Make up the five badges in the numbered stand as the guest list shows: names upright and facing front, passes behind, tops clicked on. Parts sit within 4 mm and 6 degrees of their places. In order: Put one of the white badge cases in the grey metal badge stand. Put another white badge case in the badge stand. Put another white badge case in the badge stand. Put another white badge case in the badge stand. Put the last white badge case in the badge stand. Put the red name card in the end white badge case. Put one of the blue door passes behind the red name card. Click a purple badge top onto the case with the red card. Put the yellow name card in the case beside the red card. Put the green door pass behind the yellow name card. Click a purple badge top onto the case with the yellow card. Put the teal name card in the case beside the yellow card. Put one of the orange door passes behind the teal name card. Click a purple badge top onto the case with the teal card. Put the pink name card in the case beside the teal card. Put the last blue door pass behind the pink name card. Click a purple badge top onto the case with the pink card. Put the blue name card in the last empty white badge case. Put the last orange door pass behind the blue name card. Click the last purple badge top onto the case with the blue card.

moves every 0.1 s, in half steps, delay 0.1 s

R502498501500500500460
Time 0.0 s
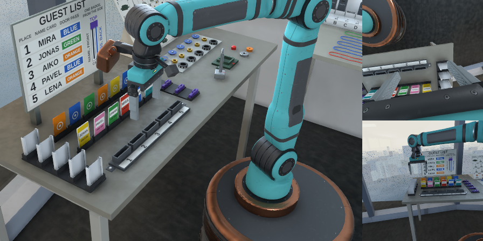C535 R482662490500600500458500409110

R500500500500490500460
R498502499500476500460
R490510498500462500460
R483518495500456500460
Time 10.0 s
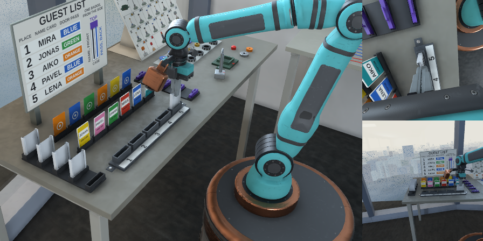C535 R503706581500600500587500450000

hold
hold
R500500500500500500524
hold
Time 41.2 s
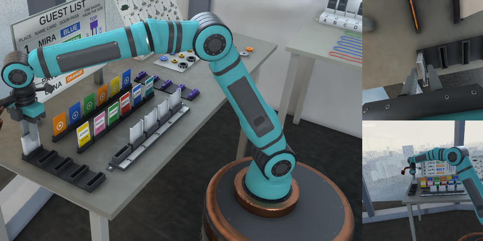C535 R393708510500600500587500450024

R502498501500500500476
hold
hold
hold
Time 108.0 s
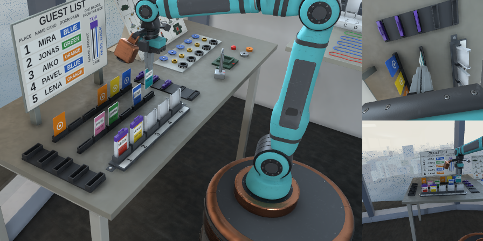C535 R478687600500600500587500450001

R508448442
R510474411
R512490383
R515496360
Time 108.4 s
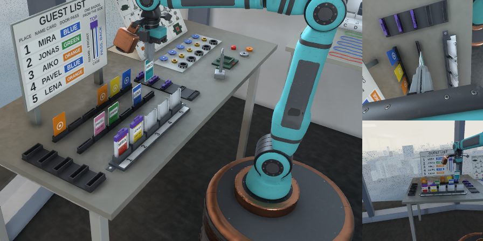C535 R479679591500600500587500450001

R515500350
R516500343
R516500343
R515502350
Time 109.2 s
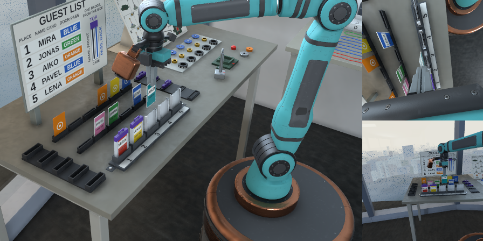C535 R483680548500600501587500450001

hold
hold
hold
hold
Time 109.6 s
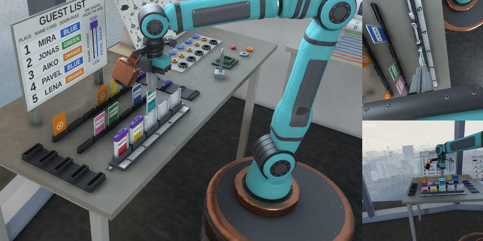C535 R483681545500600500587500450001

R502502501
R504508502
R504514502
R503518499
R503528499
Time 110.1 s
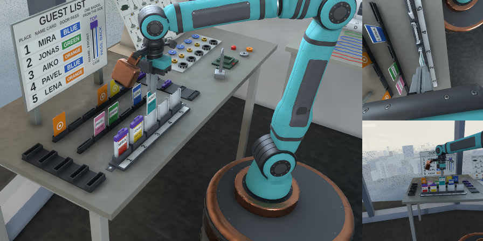C535 R484683545500600500587500450001

R502540501
R502556501
R502566501
R502570501
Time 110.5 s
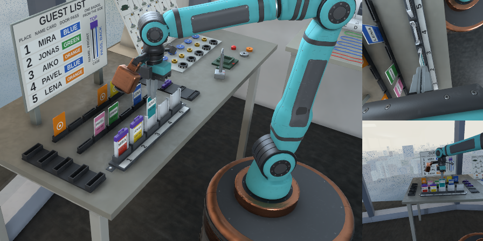C535 R484689545500600500587500450001

R502566501
R502552501
R502536501
R503520499
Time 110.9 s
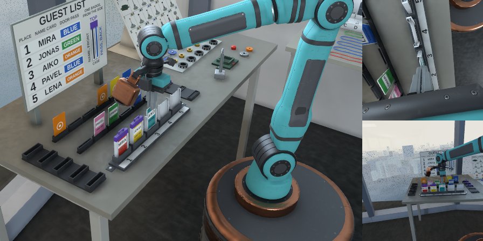C535 R483700545500600500587500450001

hold
hold
R502500501
hold
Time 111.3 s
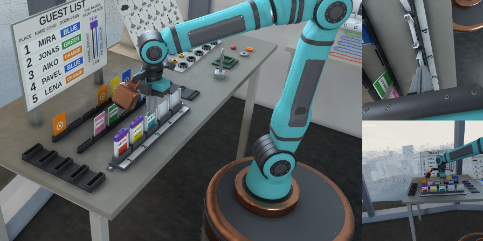C535 R483702545500600500587500450001

hold
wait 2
R502498501500500500523
hold
hold
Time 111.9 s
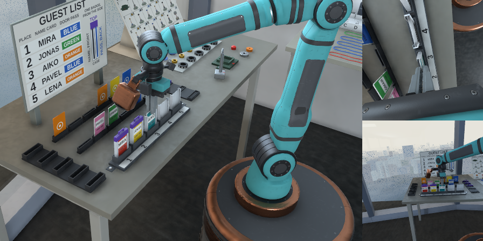C535 R483702545500600500587500450024

hold
hold
hold
R503482499
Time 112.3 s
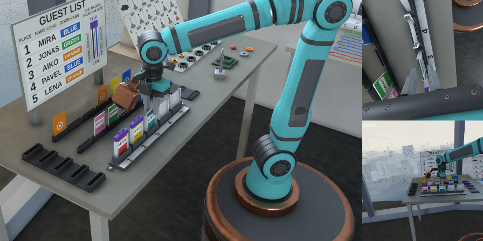C535 R483702545500600500587500450024

R500468500
R482454497
R459450495
R428458490
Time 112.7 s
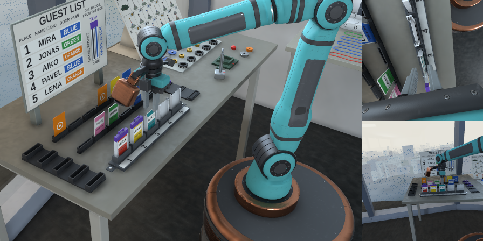C535 R481696544500600500587500450024

R403468488
R385484485
R374496484
R364504482
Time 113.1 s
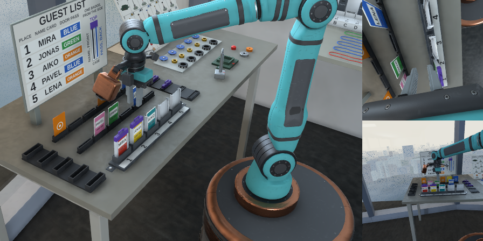C535 R465693542500600500587500450024

R356508481
R349508480
R345510481
R345510481
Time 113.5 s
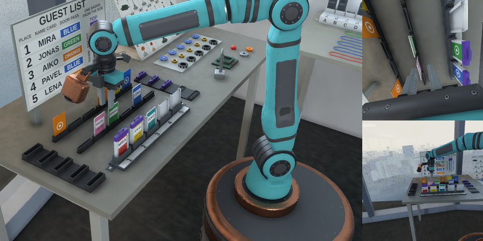C535 R442694539501600500587499450024

R345510481
R353510482
R366510483
R399512487
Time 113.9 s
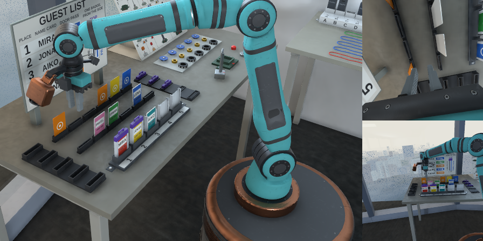C535 R418696535501600500587499450024

R431514492
R465510496
hold
hold
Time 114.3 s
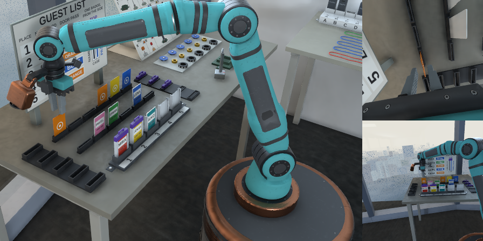C535 R409698534500600500587500450024

hold
hold
R502496501
hold
R502494501
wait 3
R504506502
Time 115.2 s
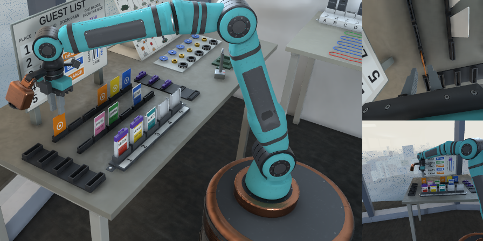C535 R409698534500600500587500450024

R504516502
R502524501
R502524501
R502518501
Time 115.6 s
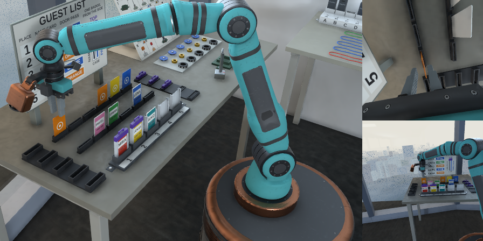C535 R409701534500600500587500450024

hold
hold
R502498501500500500476
hold
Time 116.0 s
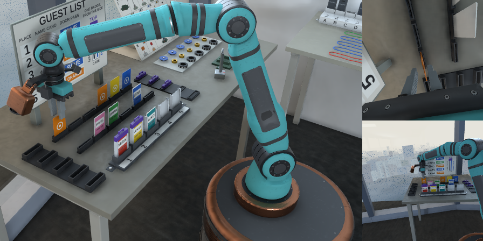C535 R409703534500600500587500450015

hold
hold
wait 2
R504474502
R504452502
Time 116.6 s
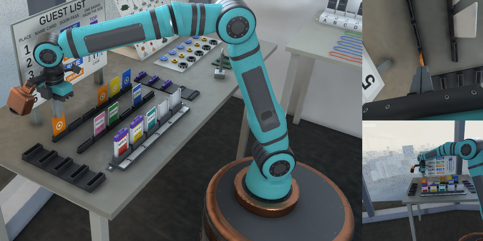C535 R409703534500600500587500450001

R510428502
R524420504
R555420509
R588426512
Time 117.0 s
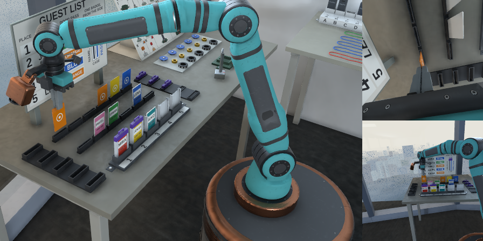C535 R412692535500600500587500450001

R615432515
R630436517
R635442520
R639450521
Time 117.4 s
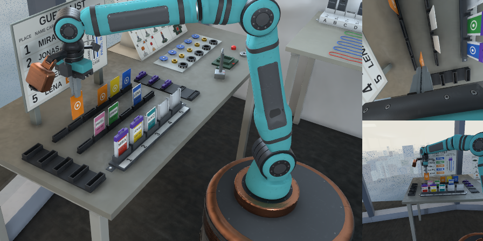C535 R430682537500600500587500450001

R642458520
R644466521500500500500
R646472520
R648476521
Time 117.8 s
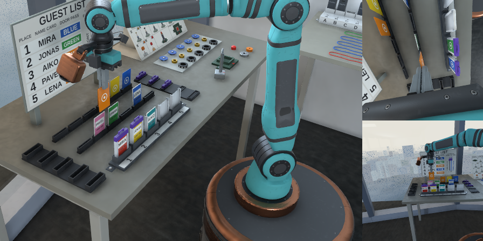C535 R451676541500600500587500450001

R646478520
R642482520
R625494517
R605508515
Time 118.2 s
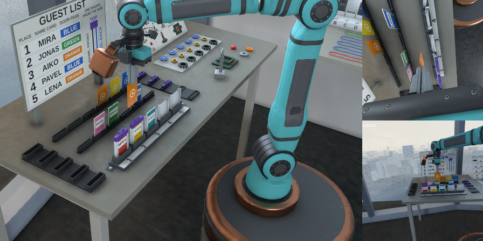C535 R473674544500600500587500450001

R573522512
R545526507
R523522503
hold
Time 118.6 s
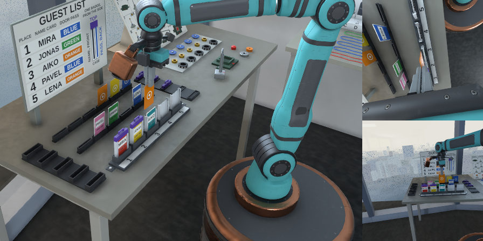C535 R482678545500600500587500450001

hold
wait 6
R502500501
hold
hold
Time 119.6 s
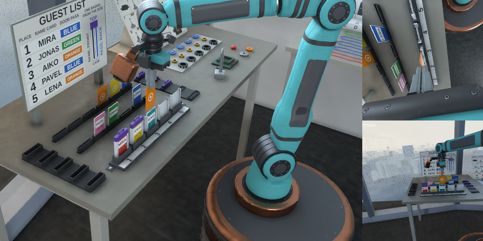C535 R483678545500600500587500450001

hold
hold
R503510499
R503522499
R503530499
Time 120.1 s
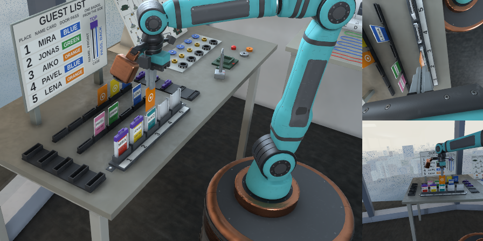C535 R483680545500600500587500450001

R502530501
R502534501
R502540501
R503556499
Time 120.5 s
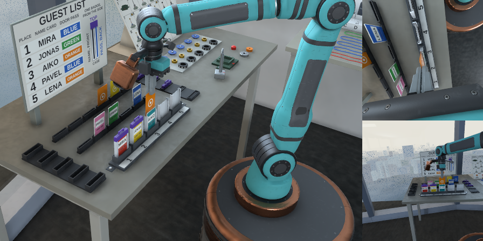C535 R482686545500600500587500450001

R504566500
R503562499
R504552500
R502538501
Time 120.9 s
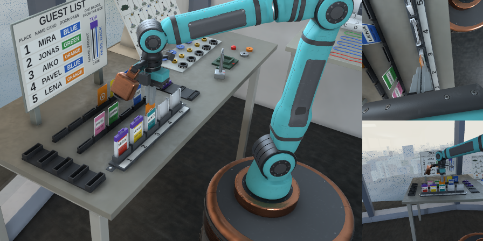C535 R483695545500600500587500450001

R502528501
R502516501
hold
hold
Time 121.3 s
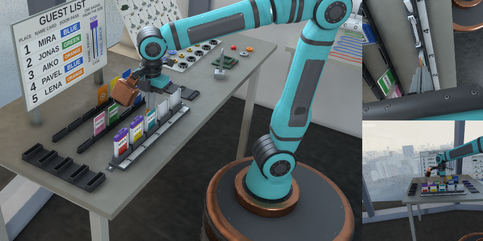C535 R483699545500600500587500450001

hold
hold
R502498501500500500523
hold
hold
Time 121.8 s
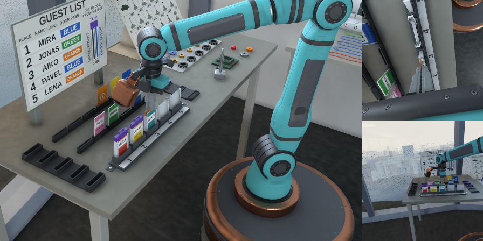C535 R483699545500600500587500450023

hold
hold
hold
R504488502
